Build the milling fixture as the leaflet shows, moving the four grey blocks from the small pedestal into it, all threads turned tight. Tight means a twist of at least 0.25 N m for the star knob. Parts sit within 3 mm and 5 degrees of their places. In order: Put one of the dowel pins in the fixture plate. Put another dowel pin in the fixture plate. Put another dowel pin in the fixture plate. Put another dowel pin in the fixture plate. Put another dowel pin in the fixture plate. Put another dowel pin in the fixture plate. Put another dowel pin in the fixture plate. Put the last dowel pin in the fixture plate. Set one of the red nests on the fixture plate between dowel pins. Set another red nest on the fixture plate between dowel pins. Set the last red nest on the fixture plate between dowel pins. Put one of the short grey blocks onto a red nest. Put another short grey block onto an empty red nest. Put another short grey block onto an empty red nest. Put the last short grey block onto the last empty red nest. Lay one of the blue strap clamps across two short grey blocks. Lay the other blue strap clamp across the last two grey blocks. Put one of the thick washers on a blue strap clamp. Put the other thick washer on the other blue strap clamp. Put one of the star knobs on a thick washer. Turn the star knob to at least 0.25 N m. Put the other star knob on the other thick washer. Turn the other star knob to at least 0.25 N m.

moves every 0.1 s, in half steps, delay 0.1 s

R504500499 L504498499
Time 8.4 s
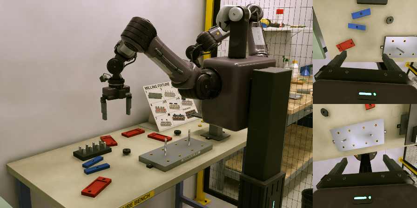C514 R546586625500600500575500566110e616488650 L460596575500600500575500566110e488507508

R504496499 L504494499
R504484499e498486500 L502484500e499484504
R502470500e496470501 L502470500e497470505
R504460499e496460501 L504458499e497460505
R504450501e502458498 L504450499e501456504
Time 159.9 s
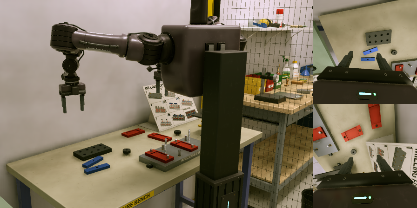C514 R493600703501600500436501577072e565501681 L395600596501600500580499560072e417512530

B511538548
B509530537
B506520523
B503508510
hold
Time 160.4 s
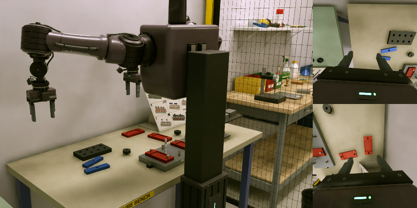C514 R468600693501600500429501570072e537501677 L381601576501600500574499567072e408512510

hold
hold
hold
hold
hold
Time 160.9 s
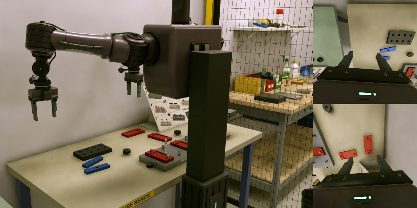C514 R469600693500600500429500570072e537501677 L382600577501600500574500567072e408512511

hold
hold
hold
R504516501
R498536500 L502500498
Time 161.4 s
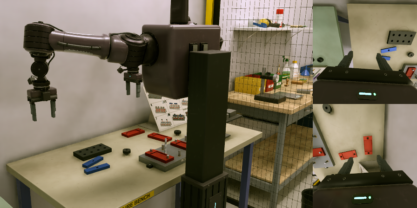C514 R469603694500600500429500570072e537502677 L382600577500600500574500567072e408512511

R496556501
R496572503e480556504
R497588505e474570501
R497598507e469572496
R497600507500502502500e466572490
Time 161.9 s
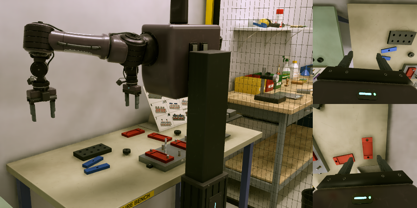C514 R467623695501600499429501570072e531517677 L382600577501600500574500567072e408512511

R497600507e468578483
R497592507e468580480
R497582505e469570473
R497566505e470554471
R500550502
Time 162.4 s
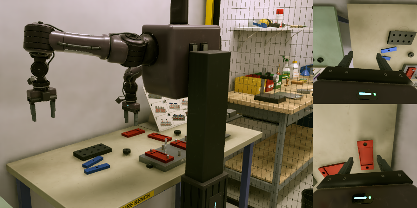C514 R466647697500600499429501571072e524535672 L382600577501600500574500567072e408512510

R502530500
R502518502
hold
hold
R504498499
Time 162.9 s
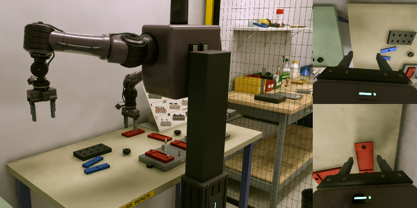C514 R465652697500600500429500571072e522539670 L382600577501600500574500567072e408512511

hold
R504500497
R501508496
R499520494
R501524494500500502500
R501524496
R504518499
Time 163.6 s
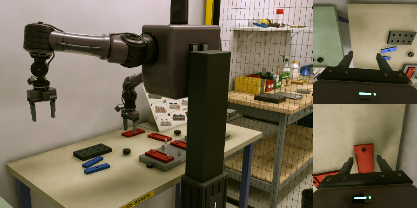C514 R464658696499600500430500571072e520544667 L382600577501600500574500567072e408512511

R506512497
hold
hold
R504498499
hold
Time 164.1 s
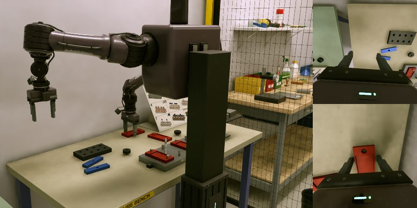C514 R464659696499600500430500571072e519545666 L382600577501600500574500567072e408512511

hold
R506498497500500500460
R506498497500500500460
R504498499500500500460
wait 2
R506498499500500500460
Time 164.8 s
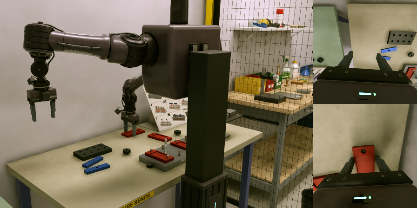C514 R464660696500600500430500571059e519545666 L382600577501600500574500567072e408512511

R506498499500500500490
R506498499500500500490
R506498499500500500490
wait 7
R506496499
hold
hold
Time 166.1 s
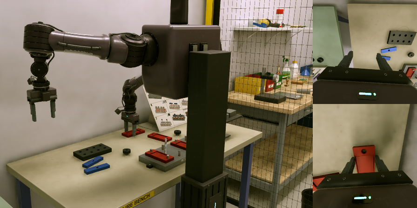C514 R465660697500600500430500571059e519545666 L382600577501600500574500567072e408512511

R506496497
R506494497
R504478497
R504458499
R504436499
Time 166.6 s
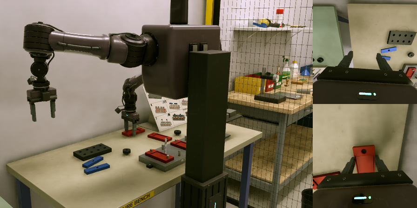C514 R464655696499600500429500571059e521542669 L382600577501600500574500567072e408512511

R506418499
R506398497
R506390497
R506386499
R509392494500504500500
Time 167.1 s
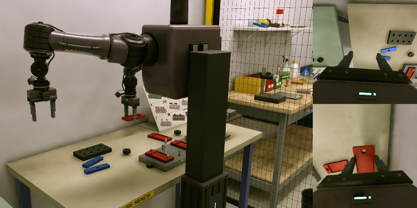C514 R465629696499600500430500571059e530524677 L382600577501600500574500567072e408512510

R527418473500526500500
R549450448498550498500
R562476438498560498500
R563492435500562500500
R563504433500562500500
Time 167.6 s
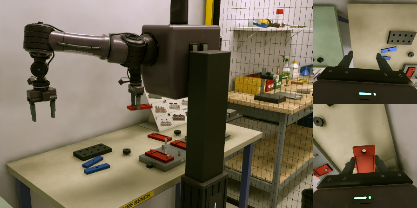C514 R477616684499600500466499594059e546520683 L382600577501600500574500567072e408512510

R561506434498562500500
R559506436498564498500e540514507 L502498500
R561508436498564498500e537514503
R561508436500562500500e537518501
R559510436500562500500e533518500
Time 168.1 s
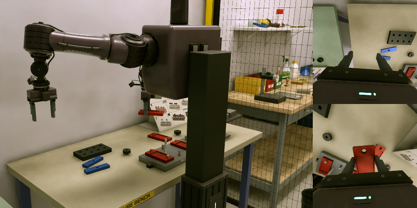C514 R493619666499600501525500597059e560524684 L382600577501600500574500567072e408511511

R556514441498558498500e526520499
R549516448498550498500e518514499
R541516458500540500500
R531514468500530500500
R522510478498520498500
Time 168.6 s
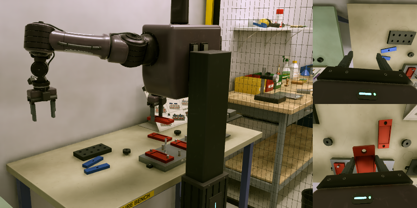C514 R504623653499600500564500577059e566529684 L382600577501600500574500567072e408512511

R514506487498512498500
R507502495500506500500
hold
R504498497
hold
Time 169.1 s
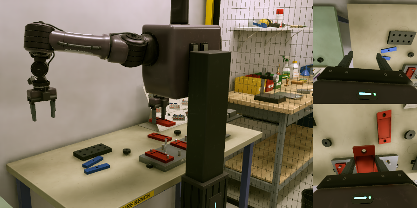C514 R506625651500600500568500573059e567530684 L382600577501600500574500567072e408512511

hold
hold
R500498500
hold
hold
R502498500
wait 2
B496502500
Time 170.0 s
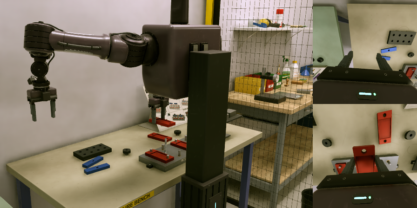C514 R506625651500600500568500573059e566530684 L382600577501600500574500567072e408512511

B486506500
B471513499
B459518499
B453521499
B452520499
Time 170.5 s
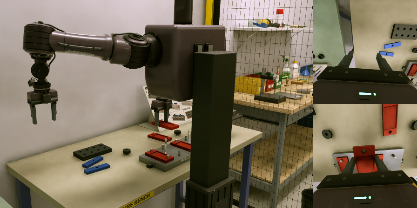C514 R512625634500600500568500573059e573530667 L388600560500600500574500567072e414512493

B459518499
B470513500
B486506500
hold
hold
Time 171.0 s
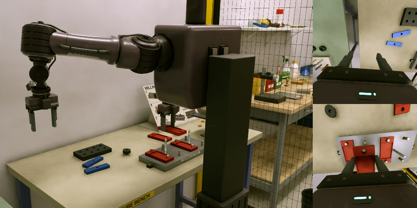C514 R517624620500600500568500573059e578530653 L393600546501600500574499567072e418512481

hold
hold
hold
hold
hold
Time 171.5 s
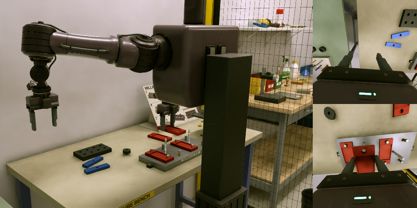C514 R517624620500600500568500573059e578530653 L393600546500600500574500567072e419512480

hold
hold
R502514502
R504530499
R504546499
